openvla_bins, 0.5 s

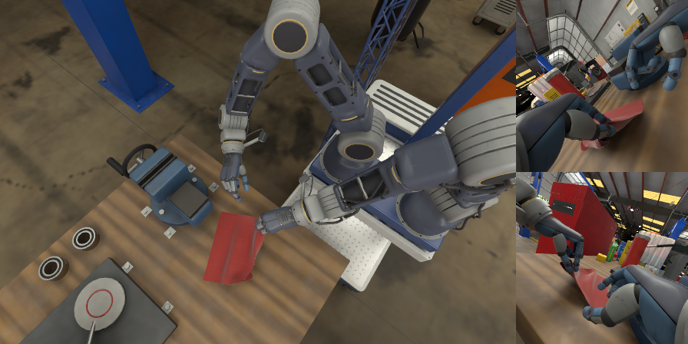R -45 59 776, 31 84 44, -40 54 -74, 22, tips 13 15 104, 13 64 105, 5 36 63, -9 34 56. L 6 139 735, -46 37 81, 83 -14 53, 0, tips 12 -32 106, 14 -43 106, 5 -36 56, -8 -34 50. Camera 1664, 3 -45 -89

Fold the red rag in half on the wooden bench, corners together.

128 128 128 128 128 128 70 128 128 128 128 128 128 128 128 128 128 128 128 143 119 99 162 120 128 0 128 128 128 128 128 128 128 127 126 128 127 127
